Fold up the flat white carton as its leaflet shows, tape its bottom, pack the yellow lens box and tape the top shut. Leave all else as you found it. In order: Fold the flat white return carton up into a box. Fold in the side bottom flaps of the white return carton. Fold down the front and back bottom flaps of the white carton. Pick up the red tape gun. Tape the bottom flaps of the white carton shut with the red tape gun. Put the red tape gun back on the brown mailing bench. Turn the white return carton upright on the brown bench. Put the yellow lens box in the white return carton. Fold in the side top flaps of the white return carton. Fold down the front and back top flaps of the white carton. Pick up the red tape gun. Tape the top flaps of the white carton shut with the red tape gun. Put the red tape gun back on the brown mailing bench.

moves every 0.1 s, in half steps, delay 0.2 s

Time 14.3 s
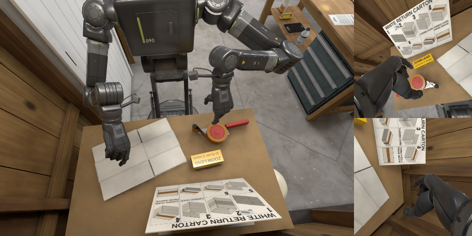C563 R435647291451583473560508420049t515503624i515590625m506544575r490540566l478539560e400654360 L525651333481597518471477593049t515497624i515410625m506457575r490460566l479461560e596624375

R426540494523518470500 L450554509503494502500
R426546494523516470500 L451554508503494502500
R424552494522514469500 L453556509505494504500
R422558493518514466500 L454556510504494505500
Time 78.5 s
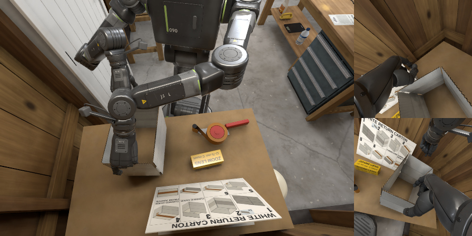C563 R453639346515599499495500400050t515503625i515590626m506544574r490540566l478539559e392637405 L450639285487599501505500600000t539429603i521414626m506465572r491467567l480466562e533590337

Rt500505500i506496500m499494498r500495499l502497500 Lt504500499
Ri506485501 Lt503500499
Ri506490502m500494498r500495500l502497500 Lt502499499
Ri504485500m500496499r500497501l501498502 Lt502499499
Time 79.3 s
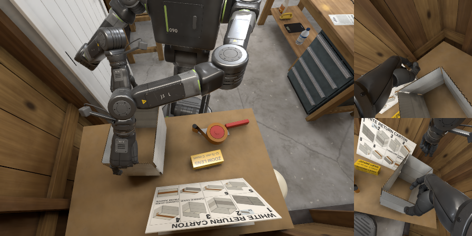C563 R453639346515599499495500400030t515508625i523569626m506536572r491533567l480535561e392637405 L450639285487599501505500600000t545427600i521414626m506465572r491467567l480466562e533590337

Ri498486495
Ri498487494
Ri499487494 Lt501500500
Ri499488493
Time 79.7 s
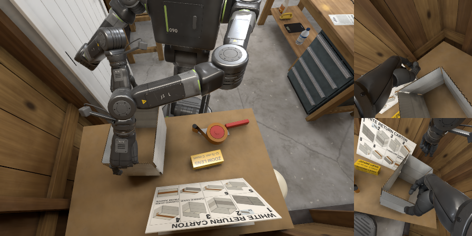C563 R453639346515599499495500400021t514508625i521552621m505535572r491533567l480534562e392637405 L450639285487599501505500600000t546427599i521414626m506465572r491467567l480466562e533590337

Ri499490493
hold
R505498504i500496496 Lt501500499
R506498505i500497496e496490499 L505498504
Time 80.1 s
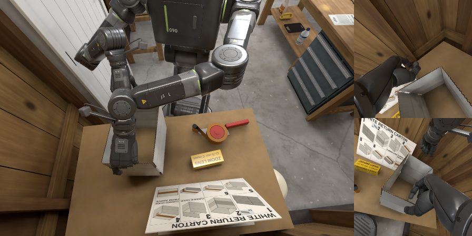C563 R453639346515599499495500400014t514508625i520538613m505535572r491533567l480534562e392637405 L450639285487599501505500600000t547427599i521414626m506465572r491467567l480466562e533590337

R506512505502500501500i500498496e485486509 L506512505
R504538505i499498496e482496527 L506536502
R502560507i499498496e487516540 L504560498t501500500
R502568507i499498496e493528545 L502568497
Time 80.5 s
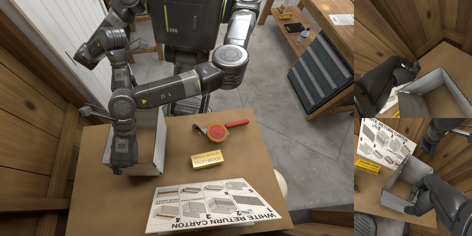C563 R453641347514599500495500400012t514508625i520534608m505535572r491533567l480534562e390636406 L450641285487599501505500600000t548427598i521414626m506465572r491467567l480466562e534592337

R503554492i500498496 L503554510
R502528468i500499496 L503526535t501500499
R500508447i501501498 L506506555
R499504439i501504500 L507498563
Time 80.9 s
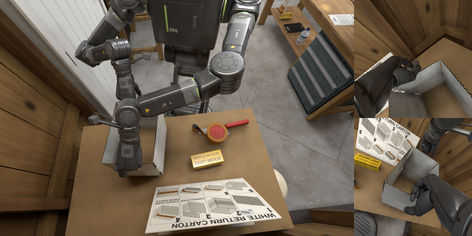C563 R453652346514599499495500400010t515507625i518529599m505535572r491533567l480534562e390640411 L450653286487599501505500600000t549427598i521414626m506465572r491467567l480466562e534597336

R499510439i501506502 L505508562t498500500
R499524446i501506502e522518484 L505524559t499500499i500503500e510504497
R500542460500500500500t501503500i500502498 L502546550t501500499i500509499e500516500
R501560476507498500500t504508500i499497494 L502566537t498500499i500514500e496530502
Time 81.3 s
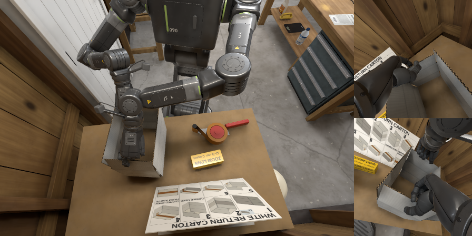C563 R453654335514599500495501400016t515503624i520533598m505535572r491533567l480534562e394641406 L451654297486599500505501600000t548427597i521409625m506465572r491467567l480466562e538597335

R501566488510498500500i499496493 L501576521e492540504
R501566496510498500500t505510500i499494490 L503574510e496540505
R502564501510500500500t505513501i499494490 L502568504t501500500e491536505
R502578507510500500500i499495490m500500502r500498502 L502570501
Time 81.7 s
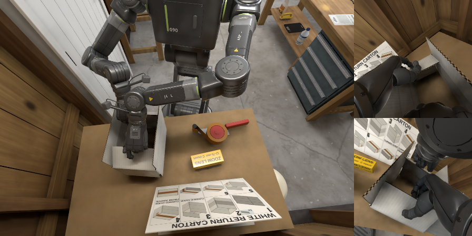C563 R452663330515599505496506400024t519495622i519532594m505536572r491534566l480534562e397644406 L451665303486599500505501600000t547427596i521419625m506465572r491467567l480466562e537602336

R502588514507500500500t503518502i500496490m500499504 L501570496
R501596521502502501500m500500506r499497502 L501570486
R500590530t495528505m500500507r499497502 L499558472t501500501
R500584540 L500542457t501500500
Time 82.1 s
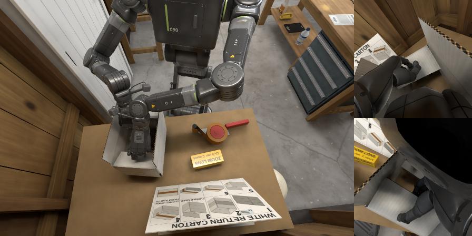C563 R453671331515597517499517401038t528480618i519528586m506537570r491535566l480534562e398645405 L452677303486599500505500600000t548427596i521425625m506465572r491467567l480466562e535610337

R498502496500500500500t492534508m500498500r500498501 L501492498
R499500492t490533508m499495500r500496501 Lt501500500
Rm499495499
Rt493520504i500498496m500498500r501498502
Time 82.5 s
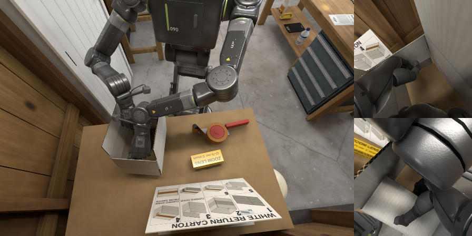C563 R453672333516595527503527404033t529485619i519528584m506537572r490534565l480533562e399644402 L451681303486599499505502600000t549427596i521426625m506465572r491467567l480466562e535612337

Rt494518503i500499497m500501500r500500501 Lt501499500
Ri500499496r500501500
R502508501
R502506501 Lt501500500
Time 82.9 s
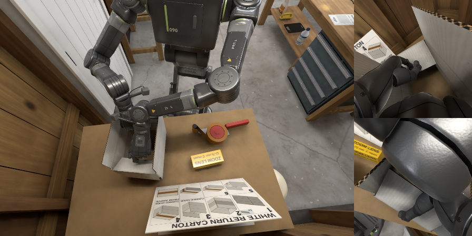C563 R453672332516596522501522403023t526493621i519527579m505534572r491531568l480534562e399645404 L451681302486599501505500600000t550427597i521422625m506465572r491467567l480466562e535612337

hold
R502504501
R500502503
R500502503t494515502 Lt501500499
